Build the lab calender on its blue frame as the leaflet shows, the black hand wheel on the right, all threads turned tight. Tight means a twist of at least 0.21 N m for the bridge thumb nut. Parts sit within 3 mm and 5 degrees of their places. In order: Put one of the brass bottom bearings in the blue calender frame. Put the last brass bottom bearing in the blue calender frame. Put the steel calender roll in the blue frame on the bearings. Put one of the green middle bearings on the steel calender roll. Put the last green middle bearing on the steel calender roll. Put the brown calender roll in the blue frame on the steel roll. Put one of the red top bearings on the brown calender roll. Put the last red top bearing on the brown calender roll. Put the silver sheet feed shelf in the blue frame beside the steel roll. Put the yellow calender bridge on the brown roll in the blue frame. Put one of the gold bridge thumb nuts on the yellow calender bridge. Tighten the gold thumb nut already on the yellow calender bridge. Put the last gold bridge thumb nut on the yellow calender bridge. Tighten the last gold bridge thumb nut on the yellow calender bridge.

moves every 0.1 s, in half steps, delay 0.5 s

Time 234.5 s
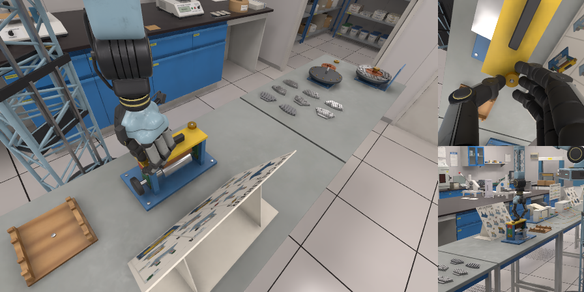C546 R468610346500600500587500451023t500478675i530515676m500524679r470514676e461425351

R504502499501616498500e451508445
R503500497501612498500e440512435
R503500497499604498500
R503502497500600500500
R501502498500594500500t500510497m500486496r500499500
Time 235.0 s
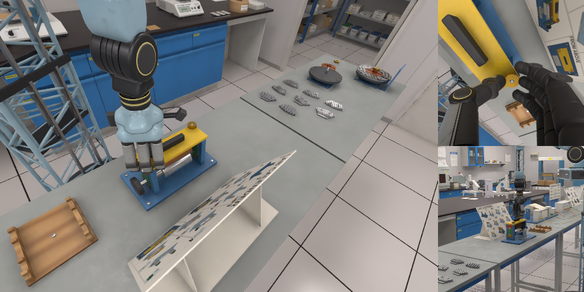C546 R468610346500600500510500400023t500479675i530515676m500525679r470514676e458425348

R501502498500592500500
R501502498499592498500e462514466
R501500498499592498500
R499500498499590498500
R499502498500590500500
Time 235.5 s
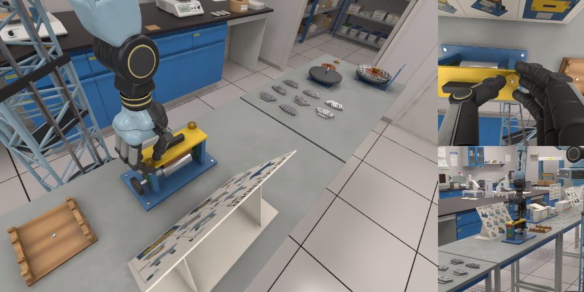C546 R469610346500600500424500435023t500479675i530515676m500525679r470514676e445428335

R499502498502590499500
R499502498502590499500t500507498i500499500m500489497r500499500e471516475
R499502498500588500500t500502499i500499500m500497499r500499500
R500502500500588500500t500499500i500501500m500501500r500501500
R500500500500564500500
